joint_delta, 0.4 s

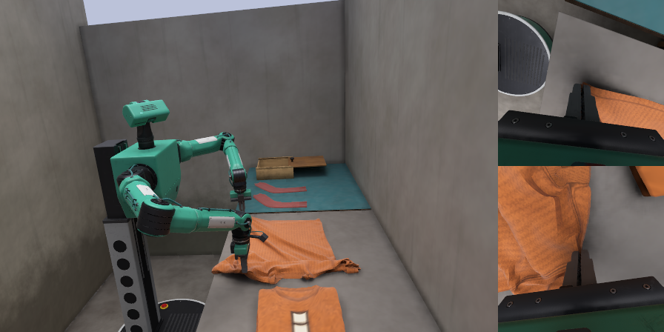R joints 96 60 -118 114 82 -67 56, 503 -324 55, 1 -1 -100, -2 -100 1, 3. L joints 88 54 -110 126 -106 73 -8, 436 230 58, 1 1 -100, 99 12 1, 3. Torso joints 637. Base. Camera 692 -1558 840, -11 95 -28, 99 9 -8

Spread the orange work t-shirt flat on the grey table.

R501499501500501499500499 L503536500496505498459500 B500500500
